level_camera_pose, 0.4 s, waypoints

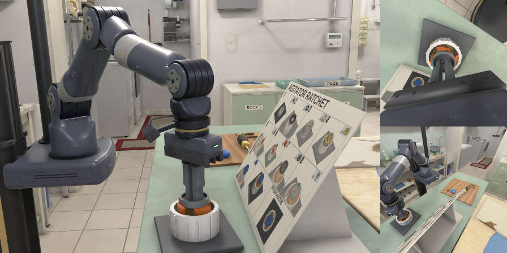R -1 301 694, 1 100 0, -72 0 69, 9. Base. Camera 1269, -1 23 97, 100 3 0
R500575423501600500428500569009 B500500500

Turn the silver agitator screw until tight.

R500574424501600501428500569024
